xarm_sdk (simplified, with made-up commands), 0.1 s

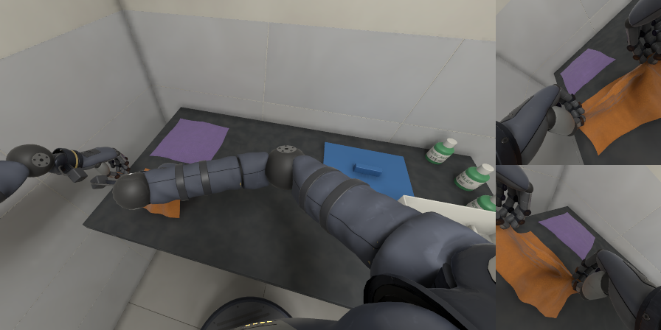R 515 110 88, 11 -1 -99, 92 -39 11, 0, tips 16 42 123, 20 57 125, 4 58 125, -13 52 122, -27 55 109. L 613 267 88, 6 -9 -99, -76 64 -10, 0, tips 16 -41 123, 21 -56 124, 5 -56 124, -12 -53 122, -27 -54 109. Base. Head -15 50. Camera 125 -20 606, 62 -17 -77, -26 -97 0
right.set_servo_cartesian([514.9, 109.6, 87.8, 173.8, -1.9, 67.3])
right.set_gripper_position(2)
right.move_thumb(15.7, 42.0, 122.6)
right.move_index(20.5, 56.6, 124.9)
right.move_middle(4.2, 57.8, 125.0)
right.move_ring(-12.6, 52.1, 122.1)
right.move_little(-27.4, 54.5, 109.2)
left.set_servo_cartesian([613.0, 267.1, 88.4, -174.0, -1.9, -130.5])
left.set_gripper_position(0)
left.move_thumb(16.3, -41.0, 122.6)
left.move_index(20.9, -56.1, 124.4)
left.move_middle(4.6, -55.8, 124.2)
left.move_ring(-12.2, -52.7, 121.6)
left.move_little(-27.1, -54.5, 109.4)
base.move(0.0, 0.0, 0.0)
head.move(-15.1, 50.0)

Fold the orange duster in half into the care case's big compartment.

right.set_servo_cartesian([518.4, 105.6, 115.7, 172.7, -1.1, 68.8])
right.set_gripper_position(0)
right.move_thumb(16.5, 48.5, 120.4)
right.move_index(20.6, 51.0, 122.8)
right.move_middle(4.2, 54.8, 123.9)
right.move_ring(-12.6, 52.0, 122.1)
right.move_little(-27.3, 54.5, 109.3)
left.set_servo_cartesian([613.9, 265.0, 115.2, -173.1, -1.5, -130.5])
left.move_thumb(16.2, -48.4, 119.8)
left.move_index(20.4, -51.8, 122.9)
left.move_middle(4.7, -54.6, 123.7)
left.move_ring(-12.2, -53.4, 121.6)
left.move_little(-27.2, -54.4, 109.4)
